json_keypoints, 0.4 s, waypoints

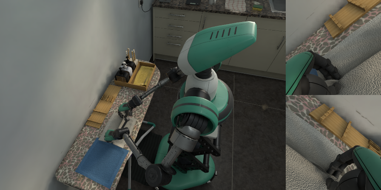R 485 11 772, 1 5 -100, 100 4 2, 4, tips 17 41 122, 23 60 125, 7 60 124, -10 43 56, -22 41 51. L 490 200 772, 1 -4 -100, -100 7 -1, 2, tips 17 -42 122, 24 -61 125, 7 -59 124, -10 -42 56, -22 -42 51. Base. Camera 78 674 1903, 23 -61 -76, -95 -30 -5
{"right": {"points": [483.0, 4.3, 891.9, 472.8, 10.1, 771.9, 496.7, 11.0, 772.2], "thumb": [17.1, 41.3, 122.0], "index": [22.9, 60.4, 125.0], "middle": [6.8, 60.0, 124.2], "ring": [-10.1, 42.7, 56.0], "little": [-21.7, 41.4, 50.8]}, "left": {"points": [488.8, 204.9, 891.5, 478.7, 200.8, 771.4, 500.9, 199.3, 771.7], "thumb": [16.8, -42.5, 121.9], "index": [24.3, -60.6, 124.9], "middle": [6.9, -58.9, 124.4], "ring": [-9.9, -42.4, 56.1], "little": [-21.8, -41.8, 50.6]}, "base": [0.0, 0.0, 0.000]}

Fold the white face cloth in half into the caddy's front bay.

{"right": {"points": [483.0, 3.5, 919.9, 474.6, 9.3, 799.9, 494.6, 10.1, 800.2], "thumb": [17.3, 56.1, 116.0], "index": [21.4, 49.4, 121.0], "middle": [6.1, 51.1, 120.1], "ring": [-10.6, 42.3, 56.3], "little": [-21.2, 41.2, 51.0]}, "left": {"points": [488.3, 204.9, 919.4, 479.1, 200.7, 799.4, 499.0, 199.3, 799.5], "thumb": [17.6, -56.2, 116.4], "index": [22.3, -49.7, 120.9], "middle": [6.0, -49.7, 120.2], "ring": [-10.3, -42.1, 56.3], "little": [-21.4, -41.9, 50.5]}}
